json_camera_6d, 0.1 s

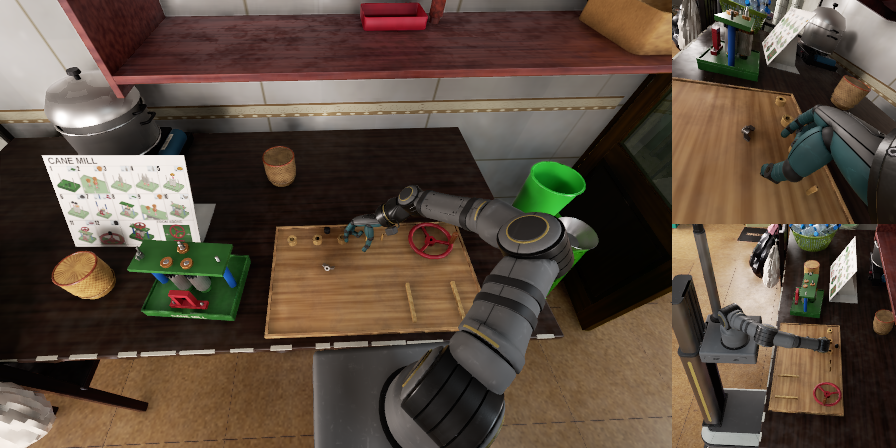R 57 57 854, -23 84 50, -84 -43 34, 30, tips 13 10 104, 13 69 105, 5 36 62. Base. Camera 1543, 0 -61 -79
{"arm": {"position": [0.057, 0.057, 0.854], "rotation": [-0.499, 0.339, -0.798, -0.835, -0.433, 0.338], "gripper": 0.030, "thumb": [0.013, 0.010, 0.104], "index": [0.013, 0.069, 0.105], "middle": [0.005, 0.036, 0.062]}, "base": [0.000, 0.000, 0.000]}

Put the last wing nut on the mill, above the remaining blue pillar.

{"arm": {"position": [0.052, 0.060, 0.856], "rotation": [-0.478, 0.319, -0.818, -0.845, -0.422, 0.329], "gripper": 0.030, "thumb": [0.013, 0.010, 0.104], "index": [0.013, 0.069, 0.105], "middle": [0.005, 0.036, 0.062]}, "base": [0.000, 0.000, 0.000]}
